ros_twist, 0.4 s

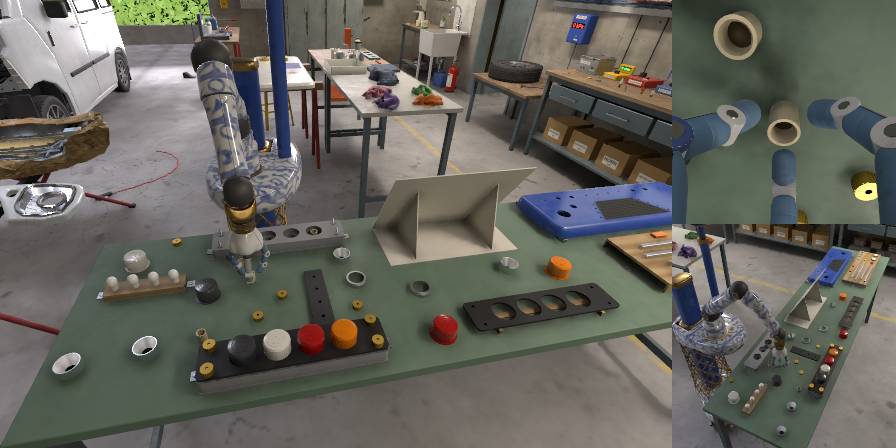R 505 85 32, 1 -1 -100, 36 93 0, 36, tips 0 -26 147, 23 13 147, -22 13 147. Base. Camera 1251 267 700, -82 6 -57, 6 100 1

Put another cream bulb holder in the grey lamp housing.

twist: {linear: {x: 0.000, y: 0.000, z: 0.000}, angular: {x: 0.00, y: 0.00, z: 0.00}}
gripper: {position: 0.023}
thumb: {thumb_x: 0.000, thumb_y: 0.021, thumb_z: 0.000}
index: {index_x: -0.016, index_y: -0.010, index_z: 0.000}
middle: {middle_x: 0.016, middle_y: -0.009, middle_z: 0.000}
cmd_vel: {linear: {x: 0.000, y: 0.000}, angular: {z: 0.000}}
